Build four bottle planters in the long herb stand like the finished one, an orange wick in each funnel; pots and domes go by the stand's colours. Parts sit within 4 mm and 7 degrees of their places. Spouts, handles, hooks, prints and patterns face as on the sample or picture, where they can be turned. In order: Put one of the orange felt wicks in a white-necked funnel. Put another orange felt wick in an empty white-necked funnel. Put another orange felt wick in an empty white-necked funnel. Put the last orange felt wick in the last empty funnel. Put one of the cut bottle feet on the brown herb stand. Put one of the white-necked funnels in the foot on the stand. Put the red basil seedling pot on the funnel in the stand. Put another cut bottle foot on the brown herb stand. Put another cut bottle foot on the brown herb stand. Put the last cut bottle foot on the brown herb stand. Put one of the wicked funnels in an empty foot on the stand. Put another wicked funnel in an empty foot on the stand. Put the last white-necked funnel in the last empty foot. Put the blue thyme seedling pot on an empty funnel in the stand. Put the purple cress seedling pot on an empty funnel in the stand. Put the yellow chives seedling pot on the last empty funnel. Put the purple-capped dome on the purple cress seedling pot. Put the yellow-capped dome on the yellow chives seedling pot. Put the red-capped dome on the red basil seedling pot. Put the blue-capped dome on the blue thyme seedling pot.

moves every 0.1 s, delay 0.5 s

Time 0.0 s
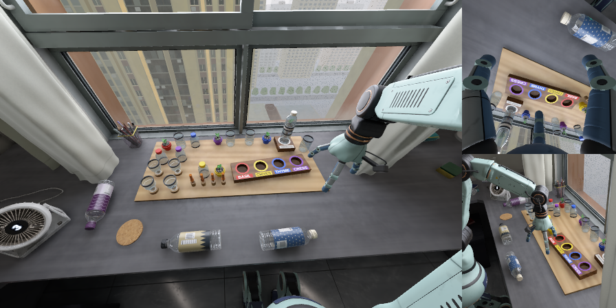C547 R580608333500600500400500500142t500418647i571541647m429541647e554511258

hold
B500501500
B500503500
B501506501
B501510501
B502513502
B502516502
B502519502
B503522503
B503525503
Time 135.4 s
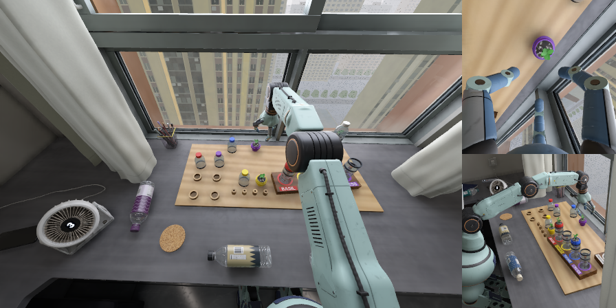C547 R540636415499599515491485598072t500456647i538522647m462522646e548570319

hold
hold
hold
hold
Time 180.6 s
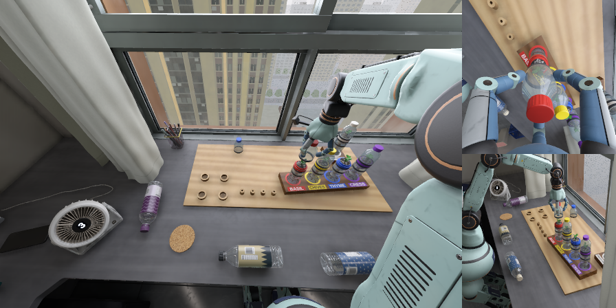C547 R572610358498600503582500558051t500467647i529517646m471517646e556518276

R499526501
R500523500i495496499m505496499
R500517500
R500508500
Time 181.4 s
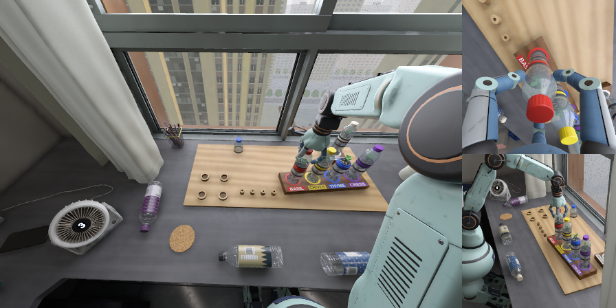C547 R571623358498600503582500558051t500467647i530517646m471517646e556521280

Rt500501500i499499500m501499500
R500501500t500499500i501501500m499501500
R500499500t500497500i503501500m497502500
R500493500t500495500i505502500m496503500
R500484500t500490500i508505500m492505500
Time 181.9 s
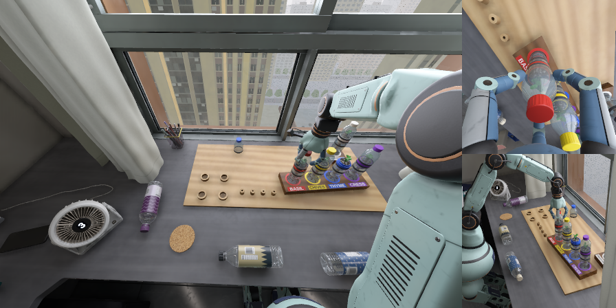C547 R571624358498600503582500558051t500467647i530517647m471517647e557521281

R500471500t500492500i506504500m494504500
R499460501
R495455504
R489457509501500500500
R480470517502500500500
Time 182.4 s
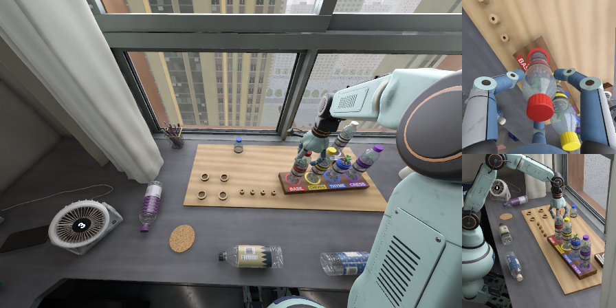C547 R571623358498600503582500558057t500464647i532518647m468518647e557521280

R472487525502500501500
R466504531503500501500
R463517533503500501500
R462522532503500501500
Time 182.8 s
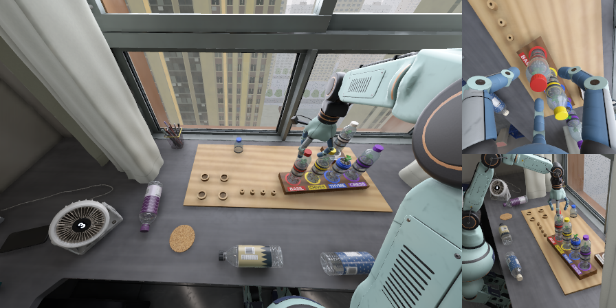C547 R570607359498600503582500558071t500456647i538522647m462522647e555518276

R462523533504500501500
R462523533504500501500
R463523533504500501500
R463524533504500501500
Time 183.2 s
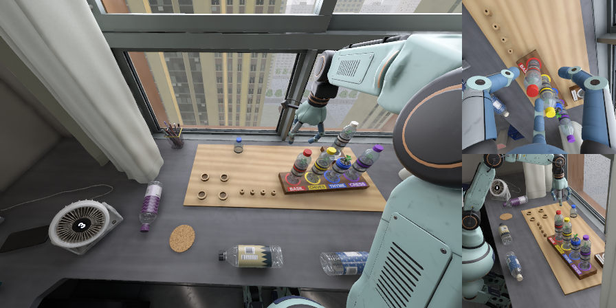C547 R559600369498600506582498558072t500456647i538522647m462522647e553520280

R463524532504500501500
R463524532504500501500
R463524533504500501500
R464526532504500500500
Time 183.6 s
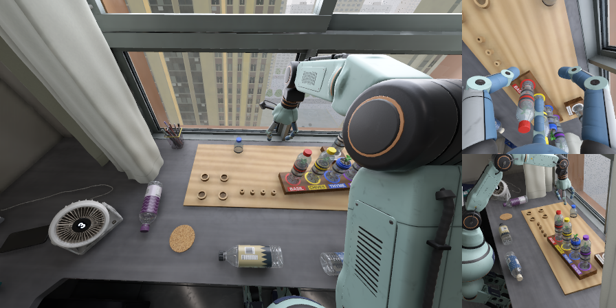C547 R542610383497599510582497558072t500456647i538522647m462522647e548529291

R466527531504499500500
R469528528504499501500
R474527523503500501500
R482523516
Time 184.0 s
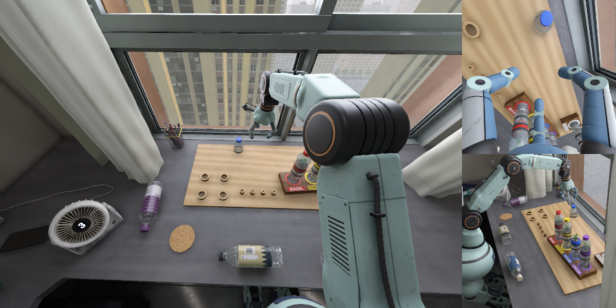C547 R526620396496599515582495557072t500456647i538522647m462522647e541541303

R490517510502500500500
R496509504
R499502501
hold
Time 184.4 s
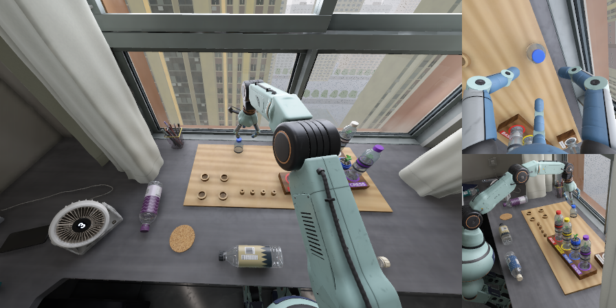C547 R511631409495598519581492557072t500456647i538522647m462522647e533559313

hold
R500506500
R499513500
R499523501
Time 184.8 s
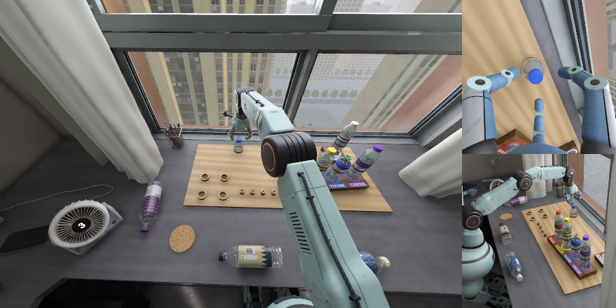C547 R505639414495598521582491557072t500456647i538522647m462522647e530569317

R499530501
R500533500
R500533500
R500525500
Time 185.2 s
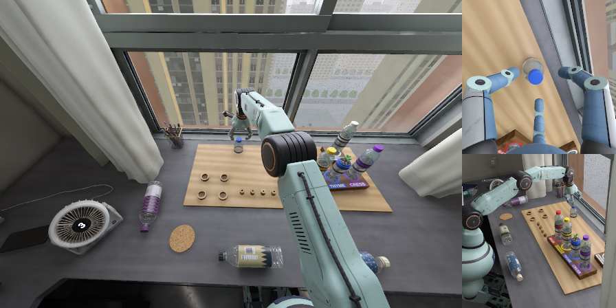C547 R505639414495597522582491557072t500456647i538522647m462522647e530569317

R500517500
R500508500
hold
hold
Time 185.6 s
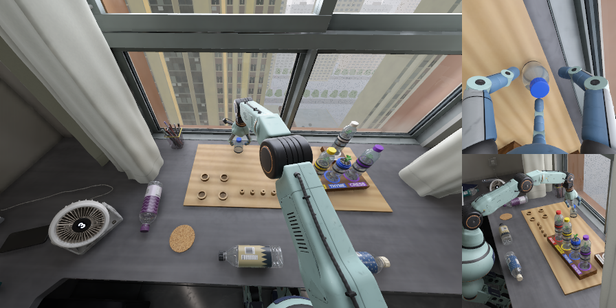C547 R505652414495598522582491557072t500456647i538522647m462522647e529574318

hold
Rt500512500i489494500m510494500
hold
Rt500505500i496498500m504498500
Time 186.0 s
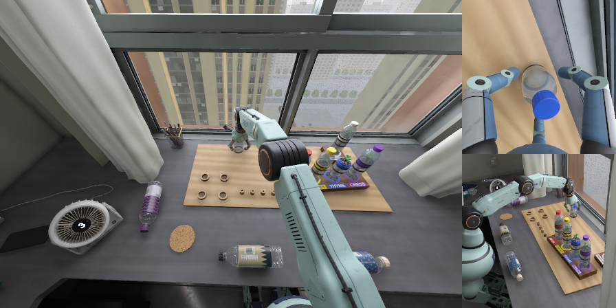C547 R505660414495597522582491557072t500456647i538522647m462522647e529577319

Rt500505498i494497498m506496498
Ri494497498m507496498
Rt500505499
R500496500
R501489500i495497499
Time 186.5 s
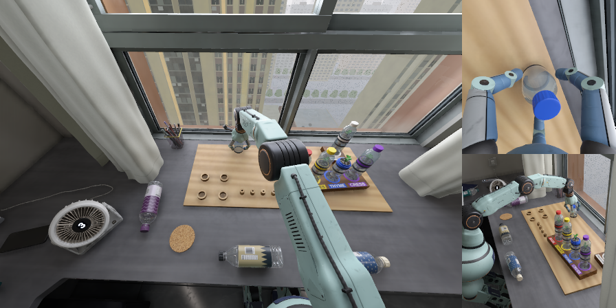C547 R505660414495597522582491557056t500464647i531518647m468518647e529577319

R506479499
R513470497
R524465494
R534466492
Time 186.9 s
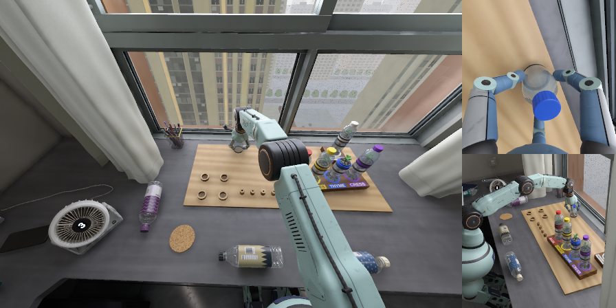C547 R505660414495597522582491557052t500466646i529517646m470518646e529577319

R541469490
R544473488
R545476487
R546477486
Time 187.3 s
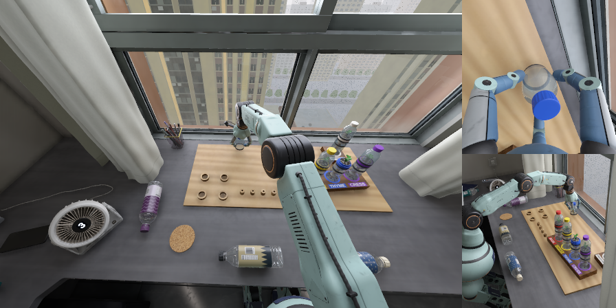C547 R507651414495597522582491557052t500466646i529517646m470517646e531571317

R547478485
R547479484
R546479483
R545479482
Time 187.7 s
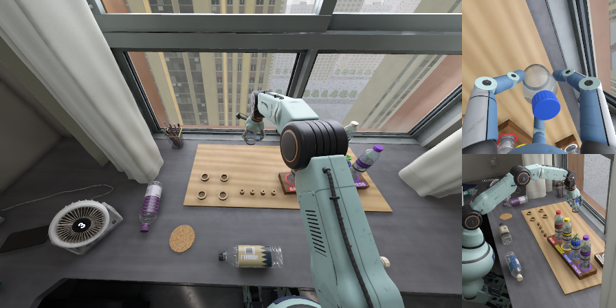C547 R524638410495597522582491557052t500466646i529517646m470517646e540556312

R545479481
R544479481
R545479480
R544480479499500500500
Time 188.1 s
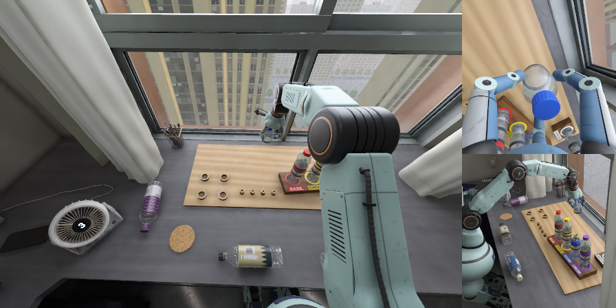C547 R544628404495597522582491557052t500466646i529517646m470517646e549544306

R543479478
R543479477
R543479476
R542479475
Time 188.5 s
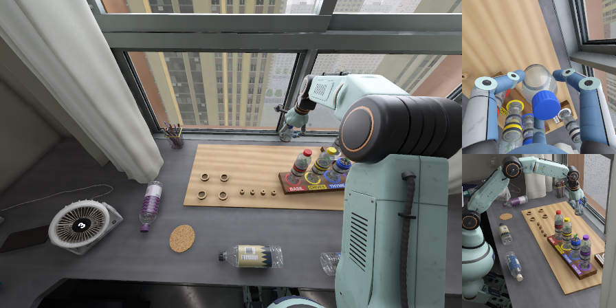C547 R564619396495597522582491557052t500466646i529517646m470517646e557536298

R542481474
R543484473
R542490472
R542498471
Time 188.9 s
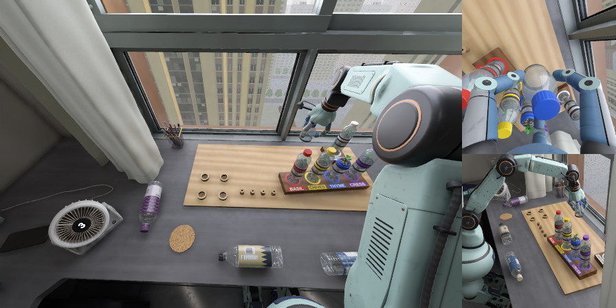C547 R583610387495597522582492557052t500466646i529517646m470517646e563530291

R538509473
R530519478
R521524484
R512520491
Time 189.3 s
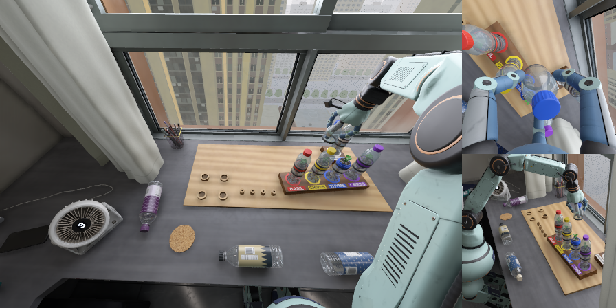C547 R602602376495597522582492557052t500466646i529517646m470517646e569526285

R506513496
R502506499
hold
hold
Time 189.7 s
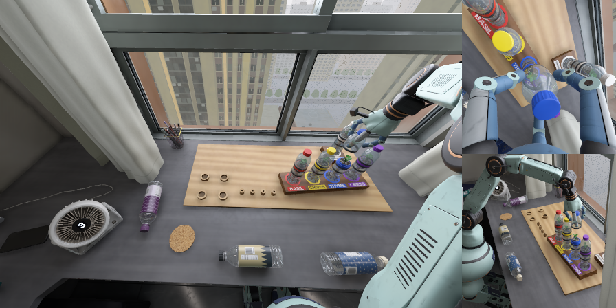C547 R618605365494597522582492557052t500466646i529517646m470517646e574525281

R498507501
R497514503
R498522502
R499526501
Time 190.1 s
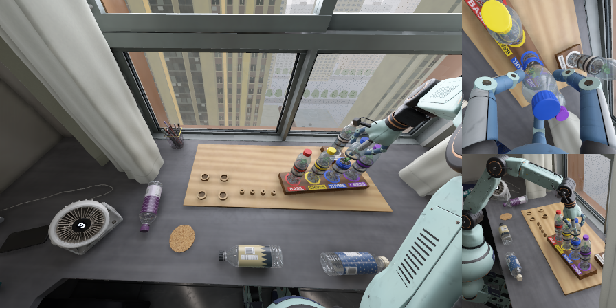C547 R622611362495597522582492557052t500466646i529517646m470517646e576526281

R500522500
R500516500
R500509500
hold
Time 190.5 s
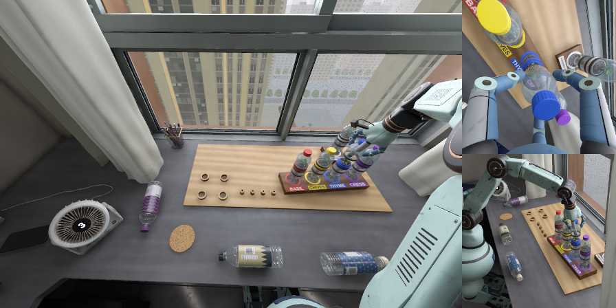C547 R621614363495597522582492557052t500466646i529517646m470517646e576526282

hold
hold
R500501500t500502499i497499499m503498499
R500502500t500500499i499500500m501500500
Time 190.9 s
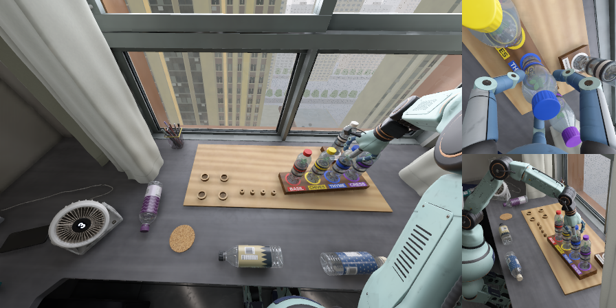C547 R621623363495597522582492557052t500466646i529517646m470517646e577529284

Rt500498500i502501500m498501500
R500500500t500496500i504502500m496502500
R500495500t500489501i509505500m490505500
R500487499t500478500i519511500m481511500
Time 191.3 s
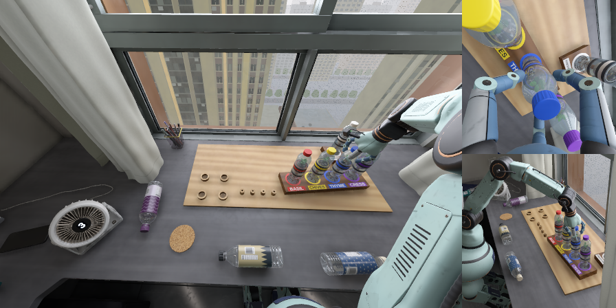C547 R621624363495597522582492557052t500466646i529517646m470517646e577529284

R500477497t500470500i527516500m473515500
R500469493t500464500i532519500m469518500
R499464486t500477500m477513499
R499462480t500489500
